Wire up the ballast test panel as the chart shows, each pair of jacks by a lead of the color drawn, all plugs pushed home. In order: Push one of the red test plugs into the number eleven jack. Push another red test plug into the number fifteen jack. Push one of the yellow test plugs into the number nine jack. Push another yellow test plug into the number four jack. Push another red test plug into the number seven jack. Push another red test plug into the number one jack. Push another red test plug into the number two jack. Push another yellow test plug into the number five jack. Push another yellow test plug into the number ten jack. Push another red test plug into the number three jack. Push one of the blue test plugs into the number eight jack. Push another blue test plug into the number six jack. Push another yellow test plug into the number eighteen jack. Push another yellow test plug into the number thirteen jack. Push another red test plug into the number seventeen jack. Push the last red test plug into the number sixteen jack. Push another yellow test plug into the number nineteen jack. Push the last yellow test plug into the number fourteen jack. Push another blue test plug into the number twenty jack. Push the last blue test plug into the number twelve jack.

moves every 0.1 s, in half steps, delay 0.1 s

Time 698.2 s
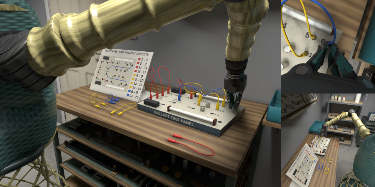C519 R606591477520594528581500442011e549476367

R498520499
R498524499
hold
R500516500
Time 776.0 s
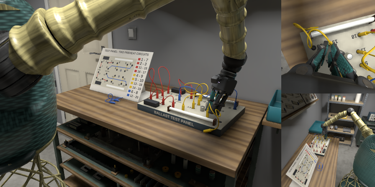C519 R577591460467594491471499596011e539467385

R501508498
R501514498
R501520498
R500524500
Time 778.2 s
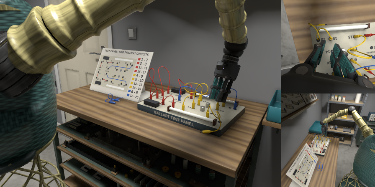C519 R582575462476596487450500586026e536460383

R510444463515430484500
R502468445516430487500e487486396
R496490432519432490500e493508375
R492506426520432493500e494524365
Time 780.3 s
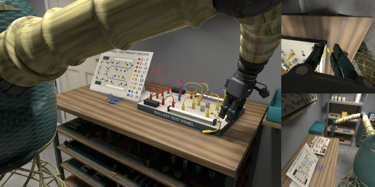C519 R580582426484597520421500439026e531484318

R495524507
R495536509
R495540509
R493540508
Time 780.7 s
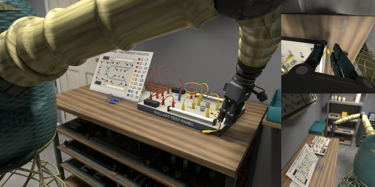C519 R579586428484597520421500439026e533484320

R495534507
R496524505
R496516505500500500474e504510501
hold
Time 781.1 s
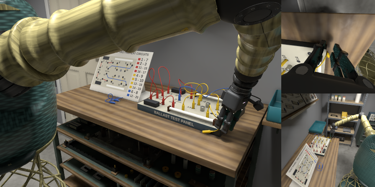C519 R578594429484597520421500439026e535486322

hold
hold
R498500499500498500500
R490496492500490500500
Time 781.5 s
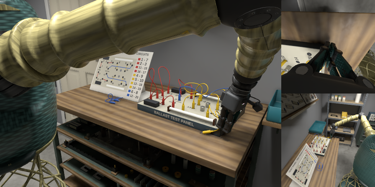C519 R578595429484597520421500439002e535487322

R481492484500482500500
R470496478500472500500
R464502477500466500500
R470508484500470500500
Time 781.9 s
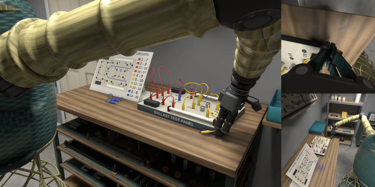C519 R574594426482597518430500429002e533488319

R480508490500480500500
R491506496499490502500
R496502499
hold
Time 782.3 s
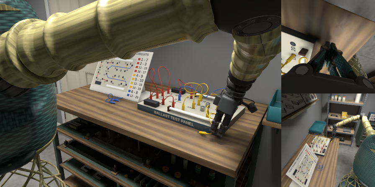C519 R569596423479597515442500419002e533489317

hold
hold
hold
R501486503500492500500
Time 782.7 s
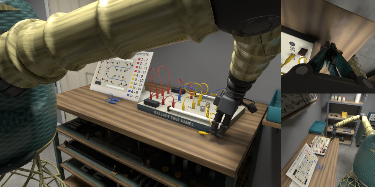C519 R569596423479596515442500419002e533489317

R503472503501484498500
R503466503498476499500e502498505
R502468505498468499500e505496510
R503480503500460500500
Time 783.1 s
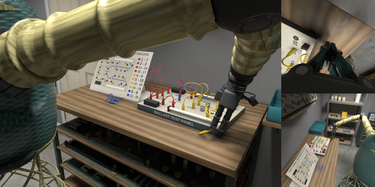C519 R570590424477597512454500411002e533488318

R502494501500454500500
R499502502500452500500
R500506504500454500500
R501520503498462499500
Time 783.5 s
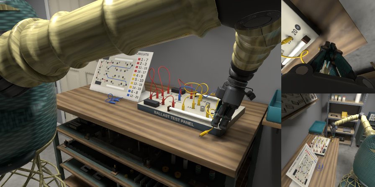C519 R571589424475597504487501401002e535487322

R500534500498470499500
R498530499500480500500
R498520499500490500500e506516502
R500508500500496500500e503510499
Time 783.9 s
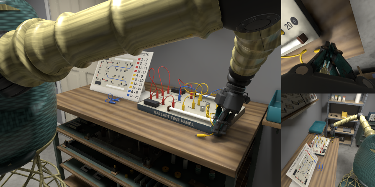C519 R571595424474597498507500400002e537488327

hold
hold
R497500501
hold
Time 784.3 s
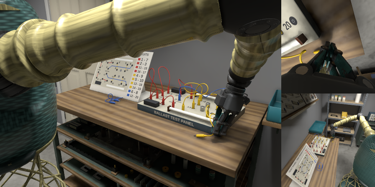C519 R571596424474597498508500400002e538490327

hold
hold
R498498499
hold
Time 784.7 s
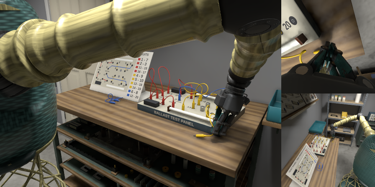C519 R571596424474597498508500400002e538490327

R500498500500500500524
hold
hold
hold
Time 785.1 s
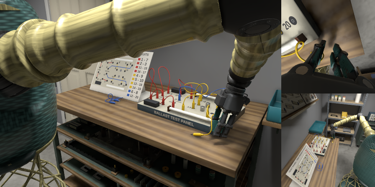C519 R571596424474597498508500400026e538490327

R499490502
R500472500
R496448499
R491428501500498500500
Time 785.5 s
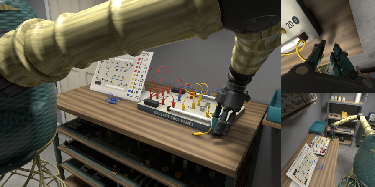C519 R571593424474597498508500400026e537489326

R475432514
R452458535499496502500e497482507
R439484547499494502500e505488521
R440498545499494502500e507486526
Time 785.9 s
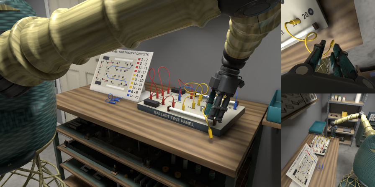C519 R564580428474597497510500401026e535484325

R451500537499494502500e508490524
R465502525
R479502515
R493500508
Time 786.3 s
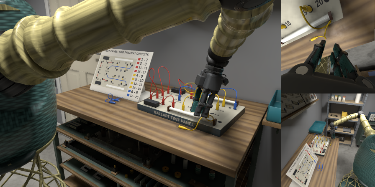C519 R555581435474596496513500401026e536481330

hold
hold
hold
hold
R497500501502502501500
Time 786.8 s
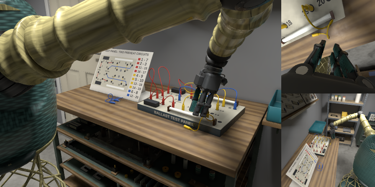C519 R554581436473596496513500401026e537481331

R491500512503512503500
R483502521502526505500
R474504533503542508500
R470504538506552511500
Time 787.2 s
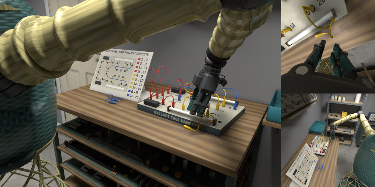C519 R552581439470595502499502400026e537481331

R470508538510554513500
R474512535514554514500e496524471
R480520529516554513500e494532461
R485528522516554513500e491534456
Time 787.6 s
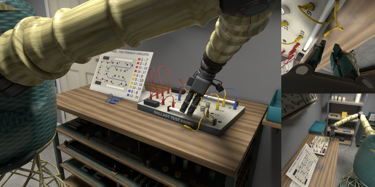C519 R546583447466592522460507409026e536483328

R490530513517546511500
R495526507514538508500
R499520504511526504500
R499514502507516503500
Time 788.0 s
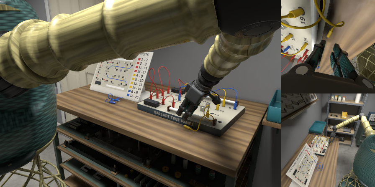C519 R544590449470586541432511427026e535490320

R498506499504508501500
R498502499502504501500
hold
hold
